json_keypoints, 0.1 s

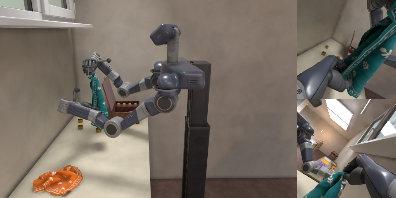R 500 -155 1287, -3 72 -70, -3 70 72, 0, tips 14 43 124, 22 50 126, 6 44 123, -13 47 122, -28 49 109. L 485 -136 1073, -82 -41 -41, -47 88 7, 24, tips 15 -27 124, 21 -66 125, 4 -66 125, -12 -67 121, -28 -69 110. Base. Camera 183 1204 1542, -2 -96 -29, -100 2 0
{"right": {"points": [503.2, -241.2, 1370.9, 499.9, -162.3, 1280.0, 499.3, -148.4, 1294.4], "thumb": [14.1, 42.9, 124.0], "index": [21.9, 50.3, 125.6], "middle": [5.7, 44.5, 123.4], "ring": [-12.6, 46.5, 122.0], "little": [-27.6, 48.6, 109.1]}, "left": {"points": [583.1, -86.8, 1122.2, 474.7, -116.2, 1074.6, 495.6, -155.0, 1071.6], "thumb": [14.8, -27.2, 124.3], "index": [20.7, -66.5, 125.5], "middle": [4.1, -66.2, 125.1], "ring": [-12.4, -67.0, 121.4], "little": [-27.8, -68.6, 109.6]}, "base": [0.0, 0.0, 0.000]}

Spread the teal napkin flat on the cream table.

{"right": {"points": [503.3, -241.3, 1370.9, 499.9, -162.4, 1279.9, 499.3, -148.2, 1294.6], "thumb": [20.3, 80.7, 101.9], "index": [18.3, 25.8, 112.5], "middle": [4.8, 36.7, 118.6], "little": [-27.5, 48.5, 109.1]}, "left": {"points": [583.9, -85.3, 1121.4, 477.8, -118.9, 1073.4, 494.0, -149.2, 1071.1], "thumb": [14.8, -32.2, 124.3], "index": [20.6, -61.5, 125.5], "middle": [4.1, -61.2, 125.1], "ring": [-12.4, -62.0, 121.4], "little": [-27.8, -62.6, 109.6]}, "base": [-0.1, 0.0, 0.000]}
